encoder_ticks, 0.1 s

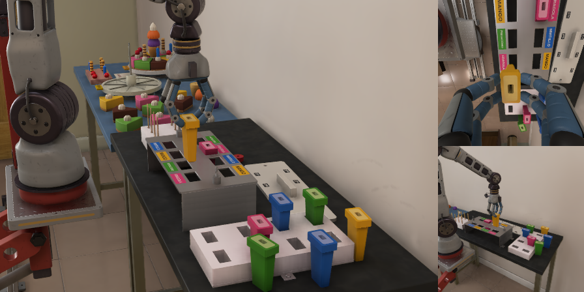R joints 26 -5 129 -1 56 -25, 584 -149 245, 0 -1 -100, 100 -1 0, 28, tips 18 -23 146, 18 22 146, -18 22 146, -18 -22 146. Torso joints 413. Camera 222 -1509 698, 28 89 -35, 95 -31 -1
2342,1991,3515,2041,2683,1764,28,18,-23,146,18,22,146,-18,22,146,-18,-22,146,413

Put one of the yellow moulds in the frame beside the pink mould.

2238,1965,3542,2046,2684,1864,14,18,-11,142,18,4,140,-18,3,140,-18,-3,140,413
